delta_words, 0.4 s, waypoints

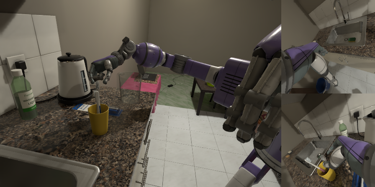R -148 213 560, 6 51 -86, -100 2 -6, 17, tips 15 24 124, 16 69 125, 6 44 74, -10 40 66. L 163 103 180, 0 100 0, 84 0 55, 96, tips 15 12 123, 21 -106 124, 4 -106 125, -13 -107 122. Camera 396, 2 42 91, 100 -5 0

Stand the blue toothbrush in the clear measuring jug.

R right 2 down 4 near 20 close 6t500505500i500497500m500500500r500500500 L right 0
